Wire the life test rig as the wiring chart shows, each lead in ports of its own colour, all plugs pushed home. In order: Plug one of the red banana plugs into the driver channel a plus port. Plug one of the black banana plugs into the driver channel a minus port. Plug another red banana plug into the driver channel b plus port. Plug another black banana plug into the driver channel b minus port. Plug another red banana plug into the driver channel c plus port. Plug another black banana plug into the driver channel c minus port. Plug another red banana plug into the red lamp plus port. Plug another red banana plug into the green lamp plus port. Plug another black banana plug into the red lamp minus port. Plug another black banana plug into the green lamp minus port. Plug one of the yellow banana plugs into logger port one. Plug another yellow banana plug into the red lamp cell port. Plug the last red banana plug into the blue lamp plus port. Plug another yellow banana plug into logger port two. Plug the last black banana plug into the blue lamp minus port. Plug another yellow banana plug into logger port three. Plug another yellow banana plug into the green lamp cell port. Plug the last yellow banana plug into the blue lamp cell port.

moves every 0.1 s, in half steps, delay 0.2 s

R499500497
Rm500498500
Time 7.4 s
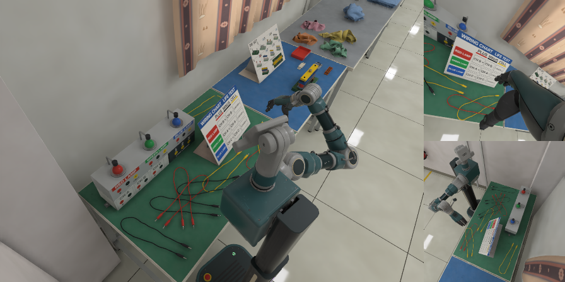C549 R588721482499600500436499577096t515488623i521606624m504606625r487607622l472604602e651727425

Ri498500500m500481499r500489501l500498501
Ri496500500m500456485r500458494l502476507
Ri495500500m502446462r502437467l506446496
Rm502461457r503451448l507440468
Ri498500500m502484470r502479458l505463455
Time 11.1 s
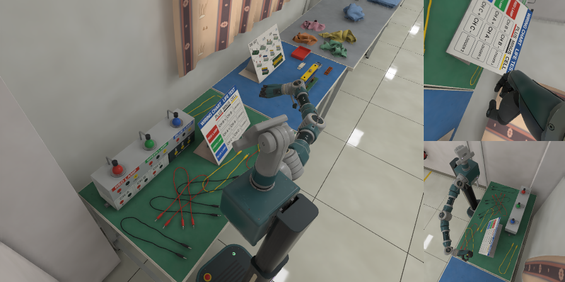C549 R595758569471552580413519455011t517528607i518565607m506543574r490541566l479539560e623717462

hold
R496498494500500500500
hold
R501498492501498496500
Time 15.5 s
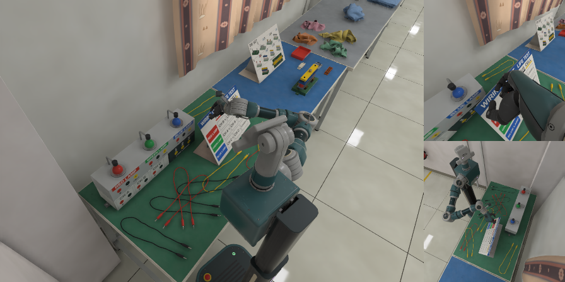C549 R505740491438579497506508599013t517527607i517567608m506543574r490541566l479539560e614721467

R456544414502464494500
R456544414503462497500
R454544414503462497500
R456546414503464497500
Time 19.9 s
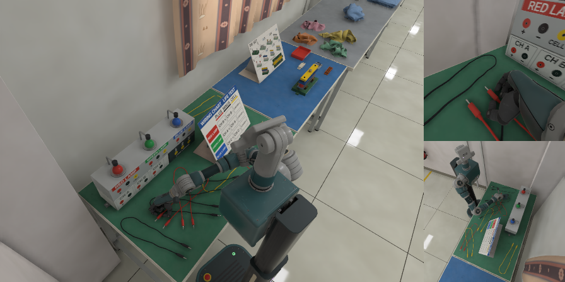C549 R451814396491589455402499518013t518527606i517567608m506543574r490541566l479539560e553758450

hold
hold
Rt499504500i500495500
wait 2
Rt500503501i501495500
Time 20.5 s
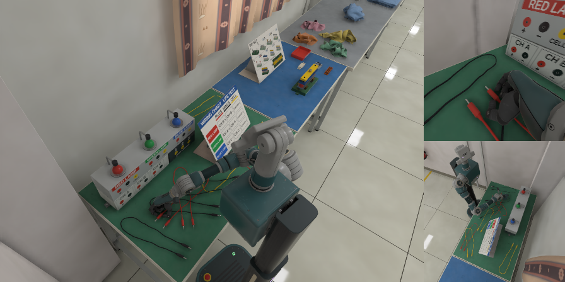C549 R451814396491589455402499518009t518530605i518564607m506543574r490541566l479539560e553758450

hold
Ri500496501
Rt499498500i499500500
Rt499502499i500497498m500500499r500500499l500500499
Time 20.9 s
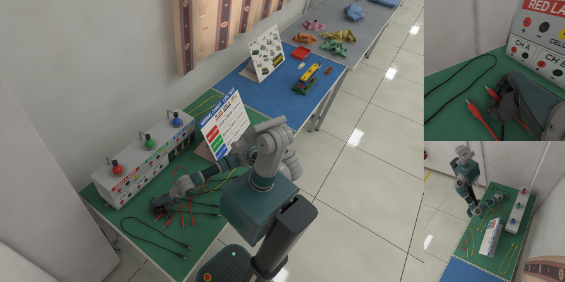C549 R451814396491589455402499518004t519532606i518560608m506543574r490541566l479539560e553758450

Rt500507497i501493496m500500497r500500497l500500497
Rt500509496i502491495l501500497
R503500499m500500497r500500497
R501492498t500509497i501491496m500500497r500500497l501501498
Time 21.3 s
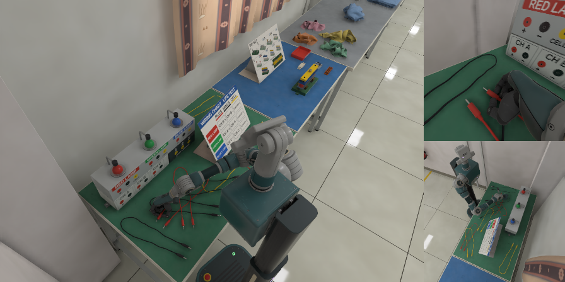C549 R451815396491589455402499518001t518534605i519557606m506543572r490541564l478539558e553758450

R501484498t501507499i501493498m500500497l501500498
R500478500t501503500i501496499m500500497r500500497l500500498
R502474501t501502499m500500497l500500498
R502468501m500500497r500501497l500500498
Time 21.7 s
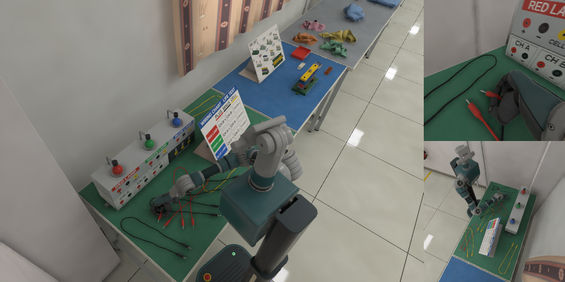C549 R451813396491589455402499518000t517535605i519556607m507543568r490540561l479540555e553758451

R502474501m500500497l500501498
R503486499r500501498l500501498
Rm500501498r500501498
hold
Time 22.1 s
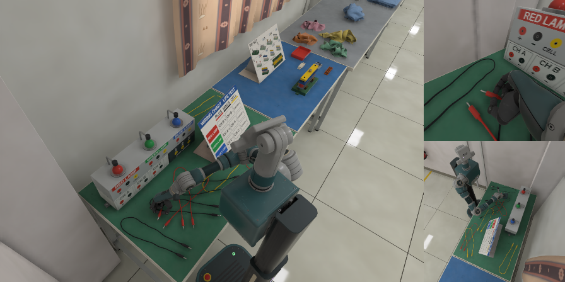C549 R452807397491589455402499518000t518535606i519557607m507544565r490541558l479541553e553756453

hold
R501482504501500492500m500501499r499501499l500501499
R501466515501500484500
R502458534502498475500t501503499
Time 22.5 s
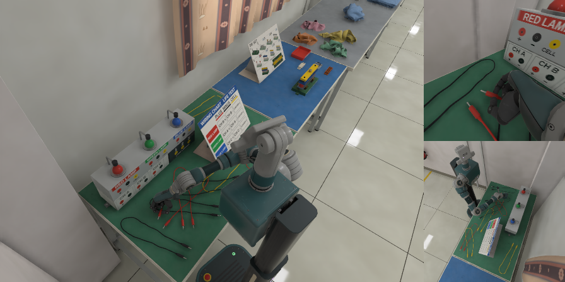C549 R452806397493589455402501518001t518535606i519557607m507545563r490542556l478541551e553755453

R504466546502496469500r500501500
R505472544503498472500
R505482531502500480500t501505497i501495497
R503490516502502488500t501504498i500496498
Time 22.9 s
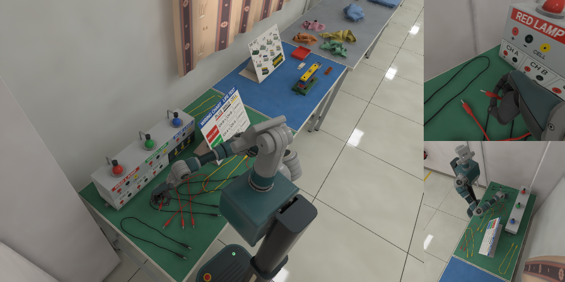C549 R453799405510589456403519517001t518534606i519557607m507545562r490543556l478542551e547744459

R501496504t501503498
hold
Rt501503499
hold
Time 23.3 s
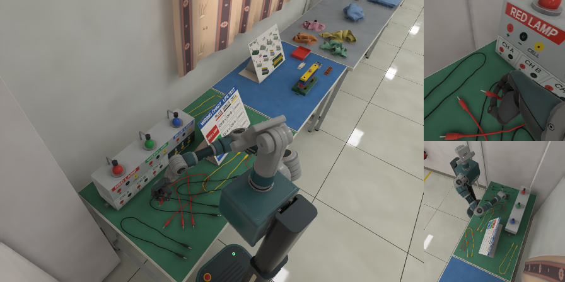C549 R454797408514589456405524518001t518535605i519557607m507545562r490543556l478542551e546742460

B499500503
B497499513
B493498529
B490497544
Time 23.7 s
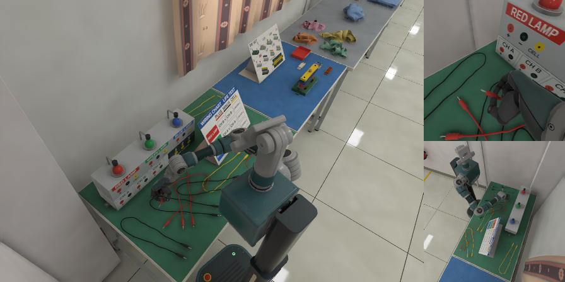C549 R454797407515589457404524517002t518534606i519557607m507545562r490543556l478542551e545742460

R501500496 B487496557
B485495566
B483494573
B482493576
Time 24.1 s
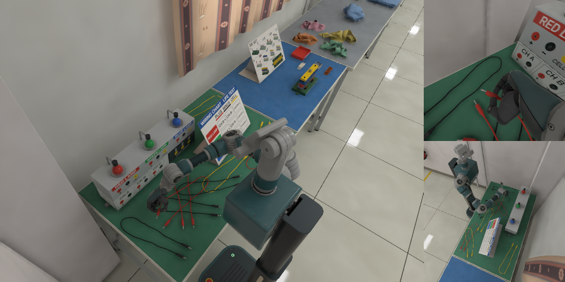C549 R452797388521589459403524502002t519534606i519557607m507545562r490543556l478542551e534742454

B482493576
B484494572
B486495564
B488496554
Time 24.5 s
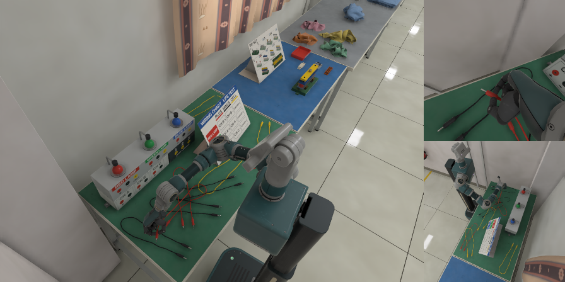C549 R455797358530589466405524479002t519534606i519557607m507545562r490543556l478542551e520742444

B490497542
B493498528
B497499513
hold
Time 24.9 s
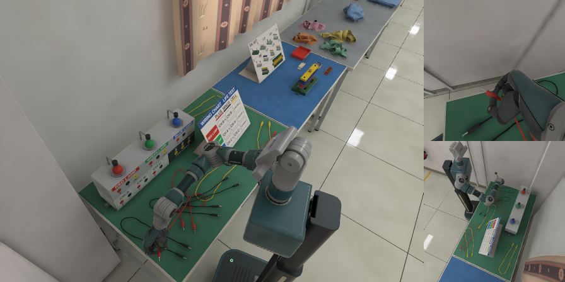C549 R458797345534589469408524469002t519534606i519557607m507545562r490543556l478542551e512742436

hold
hold
hold
hold
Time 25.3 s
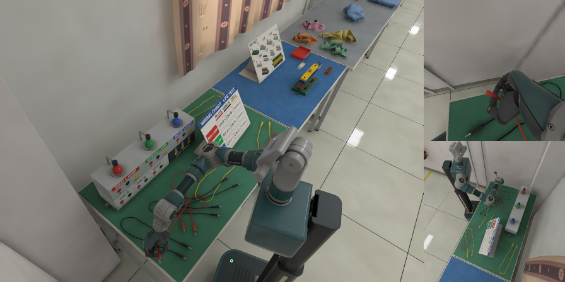C549 R458797345534589469408524469002t519534606i519557607m507545562r490543556l478542551e512742436

R496496511504504495500
R490492524508510488500
R484488537510520482500
R482488543511526480500
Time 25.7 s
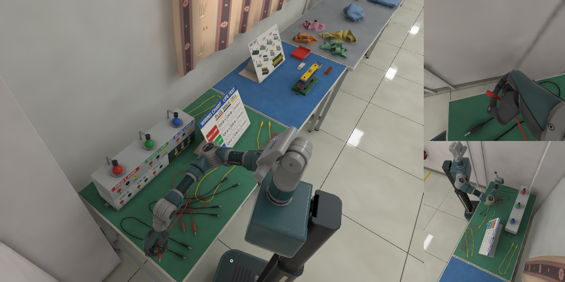C549 R457797348536588470408529473002t519534606i519557607m507545562r490543556l478542551e511740437

R481490544508530482500
R483494541506532483500
R484494535505534485500
R486494531504536487500
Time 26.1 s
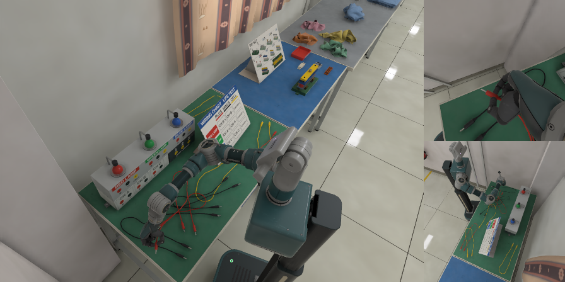C549 R453794358541584466410543496002t519534606i519557608m507545562r490543556l478542551e510737438

R486496529501536490500
R487498527501536492500
R489500526501536492500
R488498523501536492500
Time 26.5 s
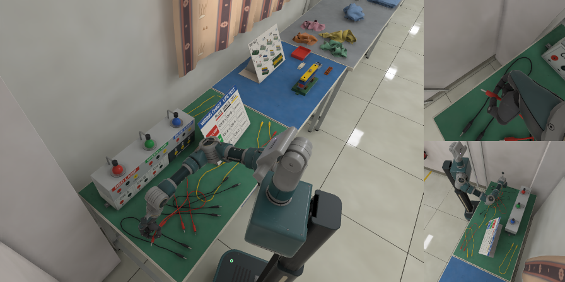C549 R450794364537582456415549520002t519534606i519557608m507545562r490543556l478542551e511736440

R489498522498536493500
R489498522497538495500
R489500522497538495500
R489500520499538497500
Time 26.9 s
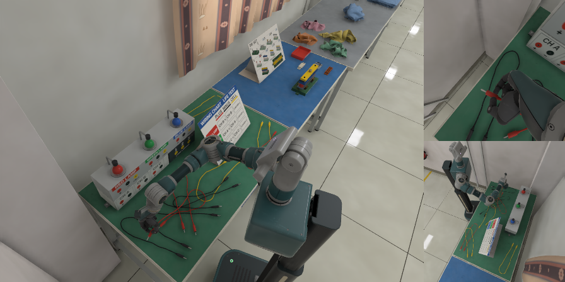C549 R447793368529580447424553538002t519534606i519557608m507545562r490543556l478542551e513737442

R488502517499538497500
R488502517499536497500
R488502517496536499500
R490502518498538499500
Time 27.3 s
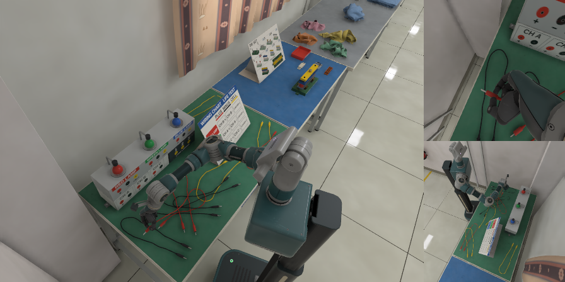C549 R444794373513579440440555558002t519534606i519557608m507545562r490543556l478542551e515738443

R491502516498538499500
R489502515498538499500
R487502515497538501500
R487502515499538502500
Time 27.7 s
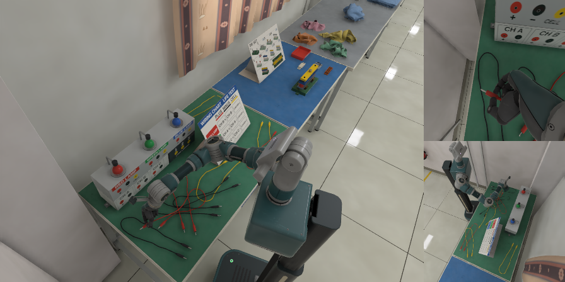C549 R441794376498578437456556570002t519534606i519557608m507545562r490543556l478542551e516740443

R487504515499538502500
R487504515499538502500
R485504514499536502500
R486506512499536502500
